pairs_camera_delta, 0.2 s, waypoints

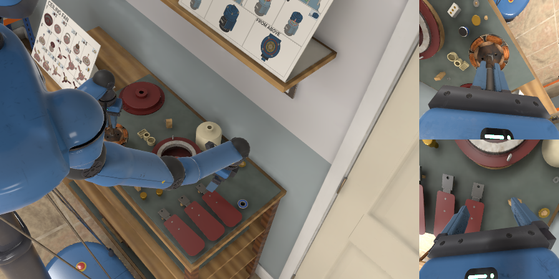R 24 142 1682, -33 50 80, 40 -70 60, 94. L -375 -62 1719, -6 63 78, -99 -15 4, 17. Base. Camera 2284, 6 -63 -78

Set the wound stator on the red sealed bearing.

R: position x=+0 y=+1 z=+0 | L: position x=+36 y=+2 z=-12 rotation rx=+0.1 ry=+0.2 rz=-0.1 grip=-16 | base forward=+0 left=+0 turn_left=+0.0
